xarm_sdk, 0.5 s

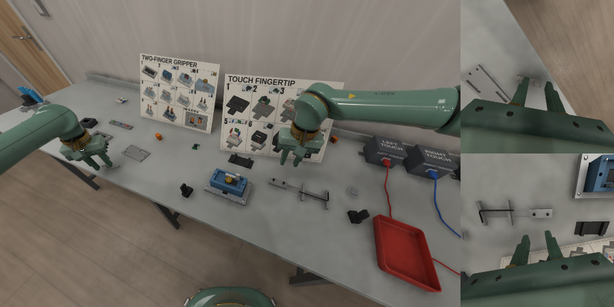R 494 -194 103, 0 0 -100, 17 98 0, 31. L 536 482 32, -1 1 -100, -36 93 1, 32. Base. Head 0 48. Camera 173 0 503, 67 0 -75, 0 -100 0
right.set_servo_cartesian([494.2, -194.3, 103.5, 179.9, -0.1, 170.0])
right.set_gripper_position(241)
left.set_servo_cartesian([535.9, 482.4, 32.0, 179.6, -0.2, -158.9])
left.set_gripper_position(250)
base.move(0.0, 0.0, 0.0)
head.move(-0.1, 48.2)

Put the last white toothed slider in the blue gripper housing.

left.set_servo_cartesian([536.0, 482.6, 26.7, 179.6, 0.0, -158.9])
base.move(0.0, -0.1, 0.0)
head.move(0.0, 48.2)
